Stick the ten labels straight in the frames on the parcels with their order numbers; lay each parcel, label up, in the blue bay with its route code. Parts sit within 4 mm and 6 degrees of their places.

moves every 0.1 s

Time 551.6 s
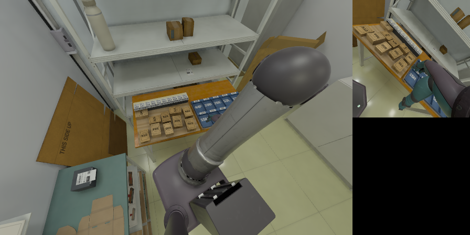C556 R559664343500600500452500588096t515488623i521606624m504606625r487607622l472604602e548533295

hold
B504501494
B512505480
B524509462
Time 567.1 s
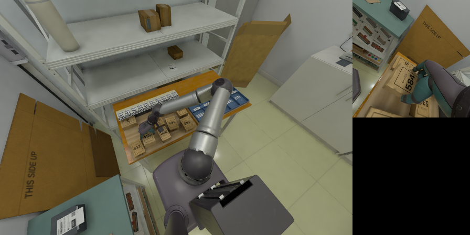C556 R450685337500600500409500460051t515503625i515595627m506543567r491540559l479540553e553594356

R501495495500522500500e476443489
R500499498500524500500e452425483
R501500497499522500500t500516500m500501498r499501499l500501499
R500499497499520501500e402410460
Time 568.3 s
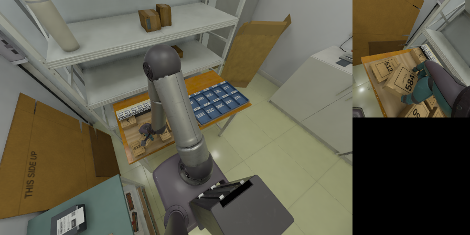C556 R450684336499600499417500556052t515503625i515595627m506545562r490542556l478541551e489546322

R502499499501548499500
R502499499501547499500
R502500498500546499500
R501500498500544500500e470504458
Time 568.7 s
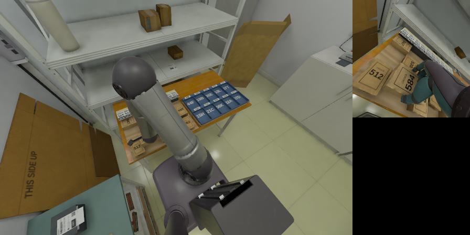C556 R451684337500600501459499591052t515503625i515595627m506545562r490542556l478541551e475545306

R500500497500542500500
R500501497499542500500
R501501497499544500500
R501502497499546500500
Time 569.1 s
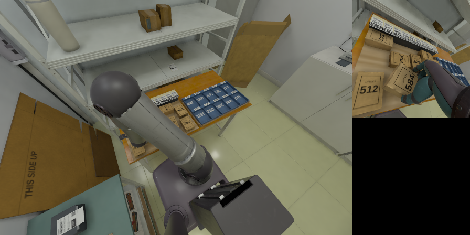C556 R451683337499600502508499600052t515503625i515595627m506545562r490542556l478541551e468546297

R501502496498549500500
R501502496498551500500
R501501496498552500500
R500501497498549500500
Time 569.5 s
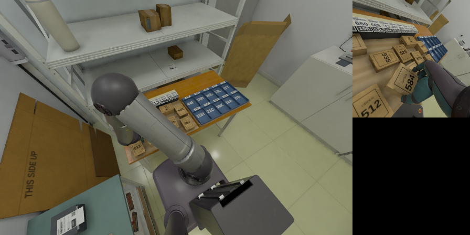C556 R451683337500600502561499579052t515503625i515595627m506545562r490542556l478541551e466550301

R500501497498541500500
R500511498499529500500
R500531499499517500500
R501540499
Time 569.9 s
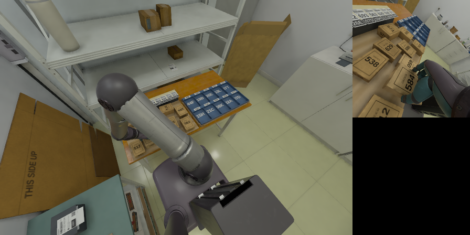C556 R451687336500600501587499550052t515503625i515595627m506545562r490542556l478541551e462555307

R501531500
R501514500
hold
hold
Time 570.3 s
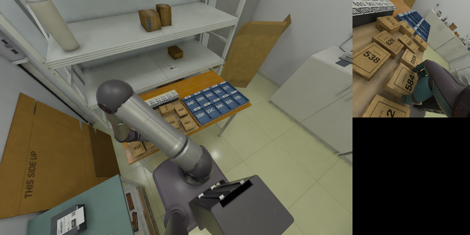C556 R451695336500600500588500548052t515503625i515595627m506545562r490542556l478541551e458561310

R501507500
R501514500500499500500e490513500
R501517500e489515500
R501513499e491512500
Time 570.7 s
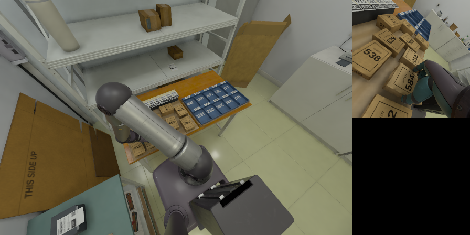C556 R451699336500600500587500548052t515503625i515595627m506545562r490542556l478541551e456564310

R501507499e495507501
Re498503500
hold
hold
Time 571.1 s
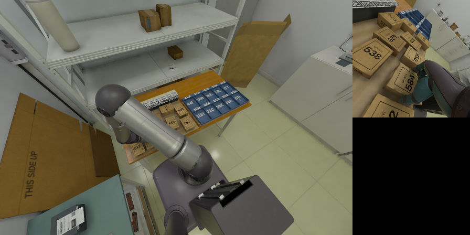C556 R451701336500600500587500549052t515503625i515595627m506545562r490542556l478541551e455566310

R501501499501500501500t500508500i500494501
Rt500499500i500501500
R501499499t500498500i500502499
R501494500499500500500t500496500i500503499
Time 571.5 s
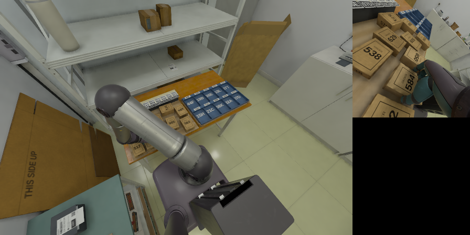C556 R451701336499600501587500549055t515501625i515596627m506545562r490542556l478541551e455566310

R501476500499500499500t500488499i500504499m500499503r500499502l500499501
R499458502t500486498i500509498m500499506r500499504l501497503
R492449508t500491498i500510497l500498505e526467494
R482452516500501500500t500498499i500506498m500500506r500499506e521475497
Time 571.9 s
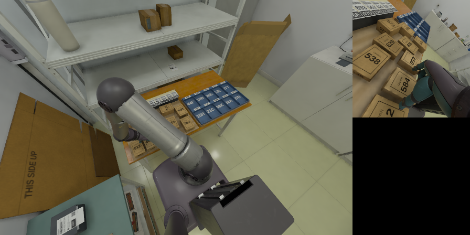C556 R450690337500600500587500549070t515488623i515602625m506544568r490541560l479539554e461558309

R468468528500502500500m500500506l500500502e508494505
R456483537r500499505l501500502e495512513
R450495543499503501500i500503499r500500502e486526519
R448498545t500499500m500500501r500500502l500500502
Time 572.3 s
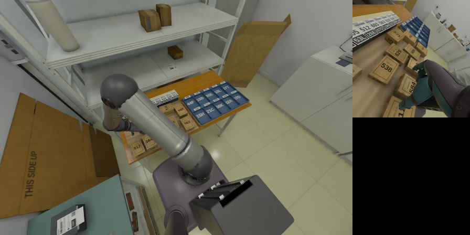C556 R437682347500600500588500547070t515488623i515603625m506544573r490540565l479539557e461559312

R448499546500503501500l500500502
R448499545
R447500545501502501500
R448501545501502501500l500500501e483555524
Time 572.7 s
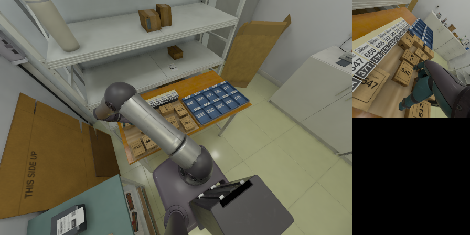C556 R419682363500600499590501544072t515487623i515606624m506544574r490540566l479539559e455573319

R451507543500502501500e483564522
R457512538500502501500e482569515
R471512526e487554508
Re493530502
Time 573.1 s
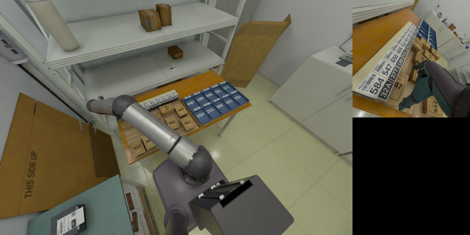C556 R404685375500600498591501542072t515487623i515606624m506544574r490540566l478539560e450594325

hold
hold
hold
Rt500497499i507509497
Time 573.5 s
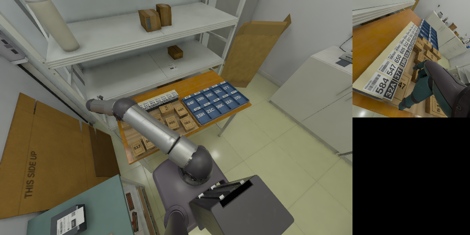C556 R402686377499600499591501542073t515487623i515606624m506544574r490540566l478539560e449596325

Rt499488495
Rt499489495i506509496
Ri503509495
hold
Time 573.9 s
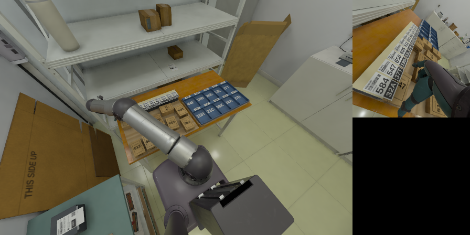C556 R402686377499600499591501542089t514476618i523615620m506544574r490540566l478539560e449596325

hold
Ri501507496
Ri500507495
Ri500507495
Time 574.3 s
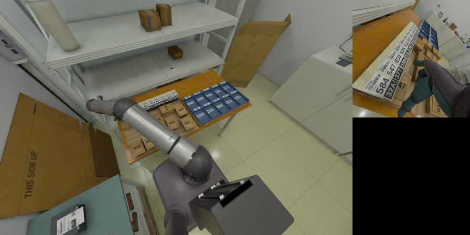C556 R402686377499600499591501542091t514476618i523620617m506544574r490540566l478539560e449596325

Ri500506496
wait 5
R502498500
hold
hold
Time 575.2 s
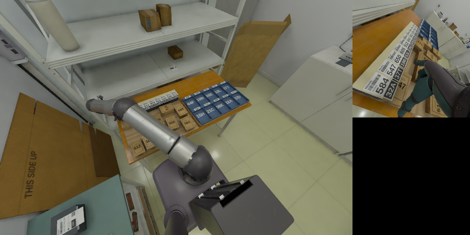C556 R402686377499600499591501542093t514476618i523623616m506544574r490540566l478539560e449595325

R502515500
R501530500
R501542500
R500542500
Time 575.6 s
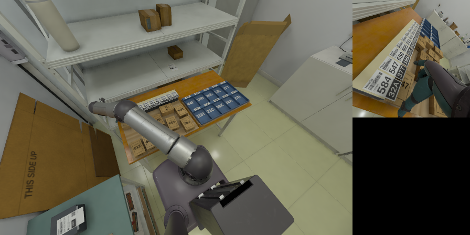C556 R402693377499600499591501542093t514476618i523623616m506544574r490540566l478539560e448602325

R501534499
R502525499
R502514499e502515505
R501506500500500501500e502508503
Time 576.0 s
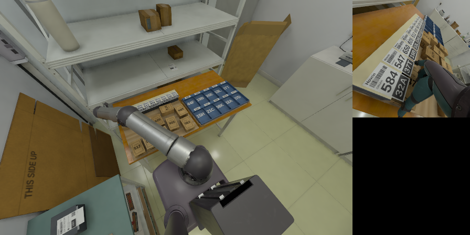C556 R402704377499600499591501542093t514476618i523623616m506544574r490540566l478539560e448610326

R501501500e502504503
hold
hold
hold
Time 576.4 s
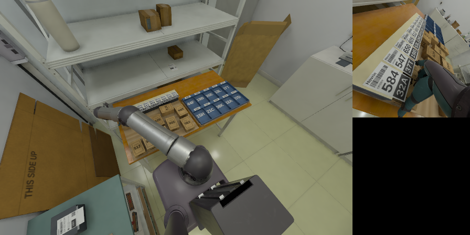C556 R402704377499600499591502542093t514476618i523623616m506544574r490540566l478539560e448610327

Rt501516507i492478510
hold
Rt501510504i494487506
Rt500513505i499488505r500500499l501500499
Rt499517506i500487505m500500497r500500497l501500497
